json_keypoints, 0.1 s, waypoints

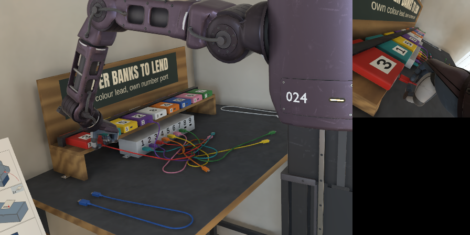R 9 -655 935, -8 -28 -96, -100 4 7, 5, tips 14 27 91, 15 52 92, 5 36 62, -8 34 55, -18 33 50. Base. Camera 712 174 1322, -76 -59 -29, -59 80 -9
{"arm": {"points": [18.6, -622.1, 1050.0, 21.3, -655.6, 934.2, -3.4, -654.6, 936.0], "thumb": [14.5, 26.6, 91.1], "index": [15.2, 51.6, 92.1], "middle": [5.1, 36.5, 62.0], "ring": [-8.4, 33.7, 55.4], "little": [-18.2, 32.6, 49.8]}, "base": [0.0, 0.0, 0.000]}

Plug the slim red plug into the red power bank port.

{"arm": {"points": [12.7, -623.4, 1044.8, 11.5, -656.7, 929.1, -8.4, -655.9, 930.8], "thumb": [14.4, 28.2, 91.0], "index": [15.2, 45.5, 92.1], "middle": [5.1, 36.6, 62.3], "ring": [-8.5, 33.1, 54.9], "little": [-17.7, 33.1, 49.4]}, "base": [-0.4, 0.5, 0.000]}
